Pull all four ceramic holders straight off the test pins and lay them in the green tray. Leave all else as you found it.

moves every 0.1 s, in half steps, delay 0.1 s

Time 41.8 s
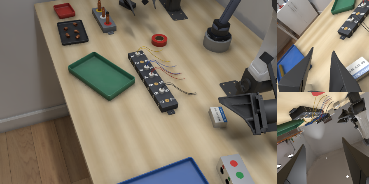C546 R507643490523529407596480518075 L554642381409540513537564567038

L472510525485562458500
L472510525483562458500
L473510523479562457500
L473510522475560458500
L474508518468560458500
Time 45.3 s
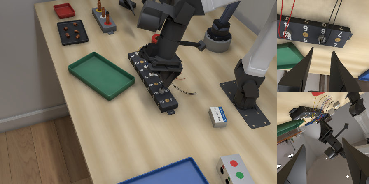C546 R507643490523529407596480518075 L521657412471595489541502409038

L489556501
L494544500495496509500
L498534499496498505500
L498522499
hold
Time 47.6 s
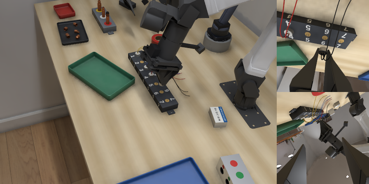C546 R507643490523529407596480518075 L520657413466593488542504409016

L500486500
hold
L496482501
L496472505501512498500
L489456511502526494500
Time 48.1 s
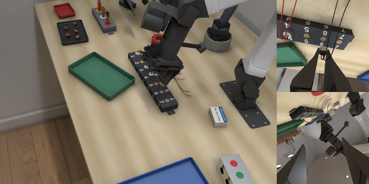C546 R507643490523529407596480518075 L521657413467594488542503409016

L455438521501546496500
L414432532501566498500
L384446544500582500500
L371464553499592502500
L375484552500598500500
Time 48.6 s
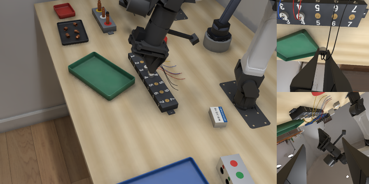C546 R507643490523529407596480518075 L508646416464593496519503402016

L385496549501598496500
L386504549500598494500
L381508554502594494500
L373510562501586498500
L366520568502572501500
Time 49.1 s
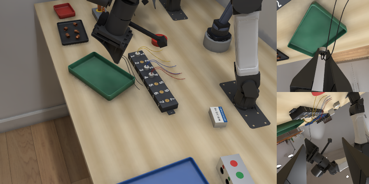C546 R507643490523529407596480518075 L483644423464593513471502404016

L380560566499546502500
L401602557498522501500
L437634547497508497500
L458642538
L467624528498500499500
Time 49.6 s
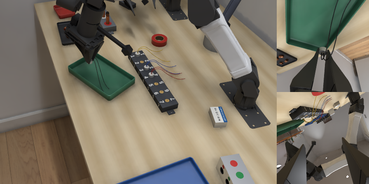C546 R507643490523529407596480518075 L464655433466592520451501413016

L478604521498500499500
L486580515499498498500
L491562510499498498500
L498546508
hold
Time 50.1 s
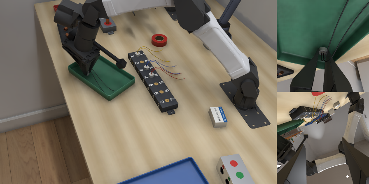C546 R507643490523529407596480518075 L460668436467592520450501413016

hold
L505530505
L505530505497498495511
hold
hold
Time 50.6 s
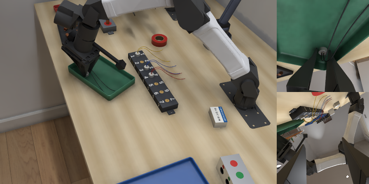C546 R507643490523529407596480518075 L460669436466592520451501413027

hold
L507522504
L510484501499498496500
L519444497499494496511
L538414492498480493500
L553392488497464495500
L570378488497444503500
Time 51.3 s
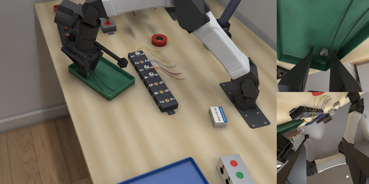C546 R507643490523529407596480518075 L463667435470593519453502412038

L583376492501428513500
L609402495501418511500
L623436497502412507500
L624468495503410505500
L621490490503408503500
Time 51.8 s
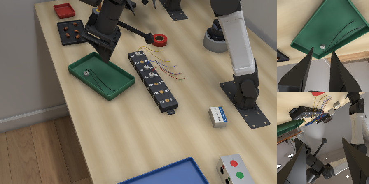C546 R507643490523529407596480518075 L480650434464593507486502401038

L622502488505410504500
L620508488505412505500
L607514490506424508500
L591524494506438510500
L568538496504456509500
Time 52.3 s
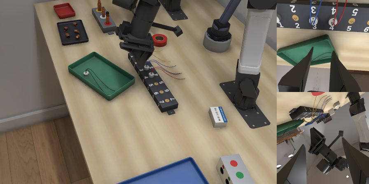C546 R507643490523529407596480518075 L505653432468594493530503405038

L544546500502474507500
L527552501499486502500
L512548503498492499500
L501534502498496501500
L497524503
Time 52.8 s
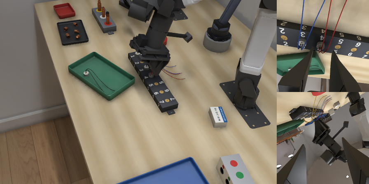C546 R507643490523529407596480518075 L514661431471595489542503409038

hold
hold
L496520501497498503493
L493524502496496507500
L495530503
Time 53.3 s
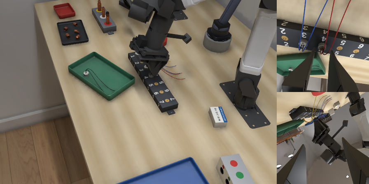C546 R507643490523529407596480518075 L514662431469595490542504410031

L498530501494498507500
L499526502
L500522500
hold
hold
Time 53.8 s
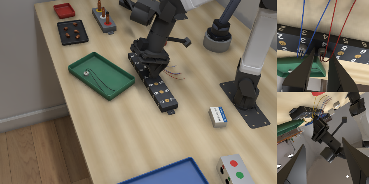C546 R507643490523529407596480518075 L514665432467594488542504410031

hold
L500510500497498503479
hold
hold
hold
L501508498
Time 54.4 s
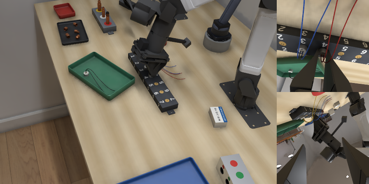C546 R507643490523529407596480518075 L514665432466593488542504410016

L501490498499500502500
L500472500501500502500
L500464500
L502458499
L504450499
L504442499
L502432501
L498426501503502505500
L498440501
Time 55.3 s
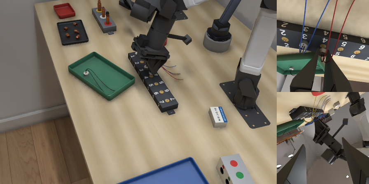C546 R507643490523529407596480518075 L513661432466593488542504410016

hold
hold
hold
L501484502
hold
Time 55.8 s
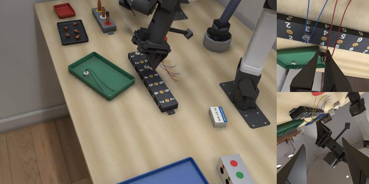C546 R507643490523529407596480518075 L513657432466593488542504410016

L498472501501506502500
L496452499502518501500
L484434498502536499500
L463426500501558498500
L438434499501574498500
L420454496499586498500
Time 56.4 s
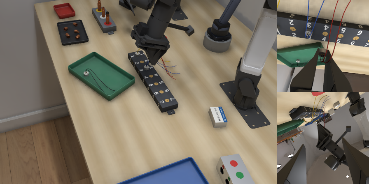C546 R507643490523529407596480518075 L511651432465593492534504406016

L414484497497592495500
L416502495496594493500
L418506496498594493500
L420504496499594496500
L419504500501594498500
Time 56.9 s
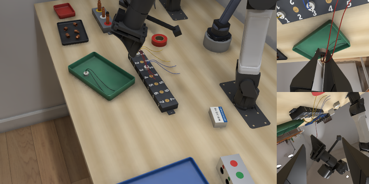C546 R507643490523529407596480518075 L496645431463593506491503400016

L417504506501592498500
L415510522501590498500
L409518549502588501500
L411546566501574502500
L421592565499546504500
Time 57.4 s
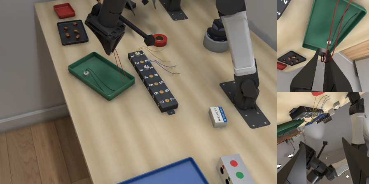C546 R507643490523529407596480518075 L478644432467592521447501415016

L443628555496522499500
L464640548
L473630536499504498500
L486612521
L490586514499500498500
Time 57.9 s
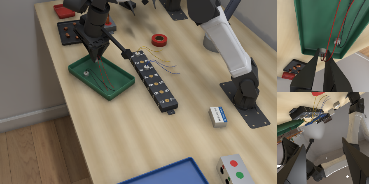C546 R507643490523529407596480518075 L468661441472592526433500426016

L493564510
L495548511499500498500
hold
hold
L504532507
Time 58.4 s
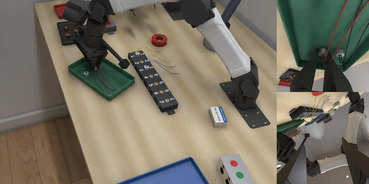C546 R507643490523529407596480518075 L466669442472592526433500426016

hold
L503528505499498498511
hold
hold
hold
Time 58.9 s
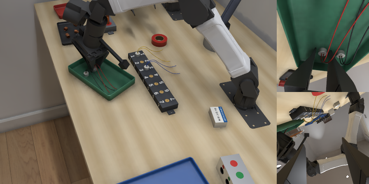C546 R507643490523529407596480518075 L466669442472592526433500426027

L508508502
L513466497499496496500
L518426495499486496511
L526394497499468498500
L532374498499448502500
L544378500500430508500
L562394503501420511500
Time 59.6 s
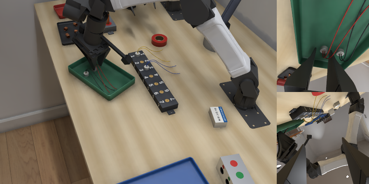C546 R507643490523529407596480518075 L468664442473594523439502421027

L581422500502414507500
L594456497503412503500
L590480496504410501500
L586490497504410501500
L584490499505410504500
